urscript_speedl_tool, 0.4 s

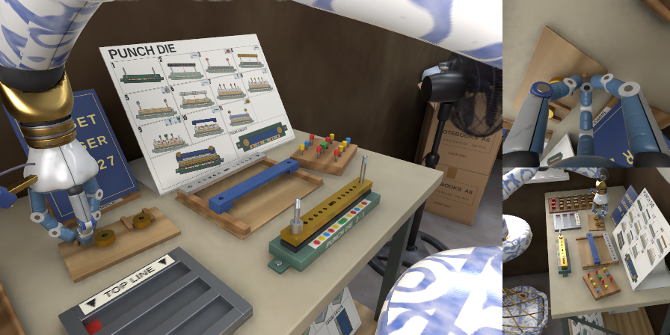R -267 301 397, 0 100 0, -71 0 70, 13, tips 0 -15 147, 14 8 147, -12 7 147. Base. Camera 1126, -1 44 90, 100 2 0

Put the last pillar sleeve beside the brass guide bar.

speedl(in_tool([-0.010, -0.007, -0.035, 0.00, 0.00, 0.00]), a=5)
rq_move(255)
set_thumb([0.000, 0.011, -0.007])
set_index([-0.013, -0.007, -0.009])
set_middle([0.014, -0.008, -0.008])
set_base([0.000, 0.000, 0.000])
